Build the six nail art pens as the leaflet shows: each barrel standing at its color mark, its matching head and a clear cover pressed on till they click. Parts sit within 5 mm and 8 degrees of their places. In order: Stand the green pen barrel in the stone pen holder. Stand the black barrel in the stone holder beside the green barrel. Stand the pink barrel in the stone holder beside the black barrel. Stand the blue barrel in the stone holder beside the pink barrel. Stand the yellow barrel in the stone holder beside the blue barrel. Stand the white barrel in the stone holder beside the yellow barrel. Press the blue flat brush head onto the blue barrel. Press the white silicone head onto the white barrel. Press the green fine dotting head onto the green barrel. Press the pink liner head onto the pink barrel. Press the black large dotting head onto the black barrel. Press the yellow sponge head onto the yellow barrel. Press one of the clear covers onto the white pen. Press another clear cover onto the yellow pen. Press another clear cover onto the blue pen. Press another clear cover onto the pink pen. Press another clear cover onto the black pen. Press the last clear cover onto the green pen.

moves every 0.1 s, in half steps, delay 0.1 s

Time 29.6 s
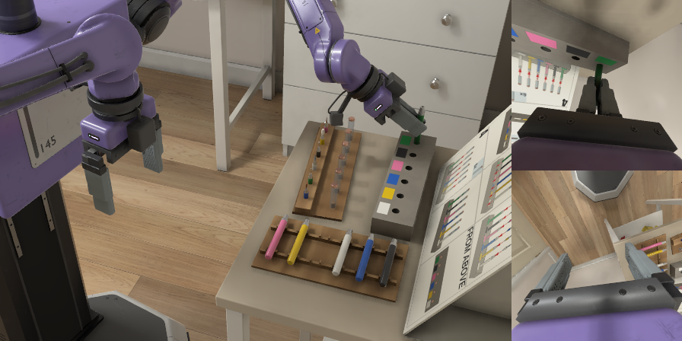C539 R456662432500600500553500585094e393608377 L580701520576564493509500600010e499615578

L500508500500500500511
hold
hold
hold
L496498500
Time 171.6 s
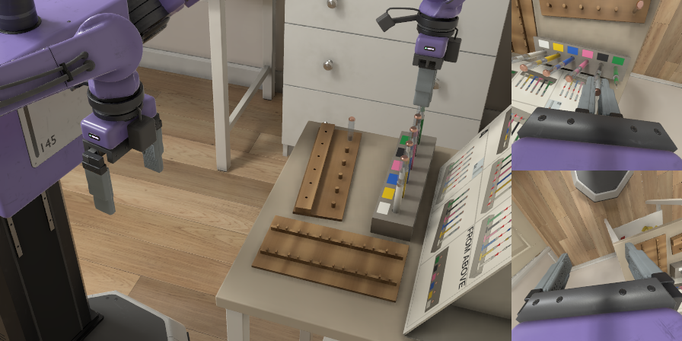C539 R456661432500600500553500585094e393607377 L576680512494599484535517592012e509620566

hold
L498510496512500496500
L496518492522500491500
L496526490526500489500
L496524492522500491500
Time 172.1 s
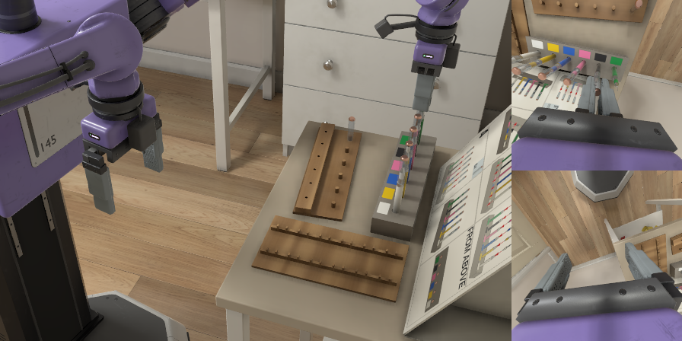C539 R456661432500600500553500585094e393607377 L575683511497600492535509593012e509619565

L498522496
L498520498506500498500
L500516500
L500514502
L502498502
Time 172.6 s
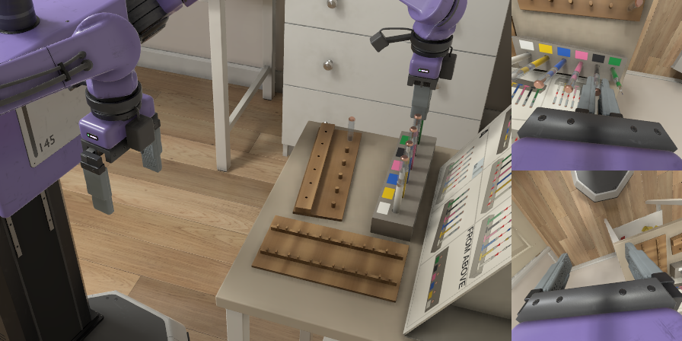C539 R455661432500600500553500585094e393607377 L575685510501600500535500594012e509617561

L502484502
L502482502
L500482500
L498492500
hold
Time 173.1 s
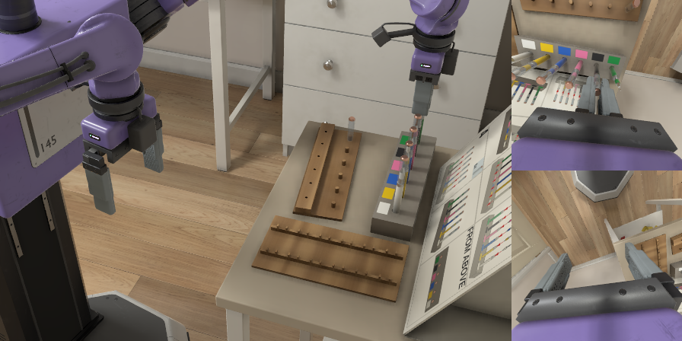C539 R456661432500600500553500585094e393607377 L575683511500600500535500594012e509616561

hold
hold
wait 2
L498508500
L500516500
L500518500
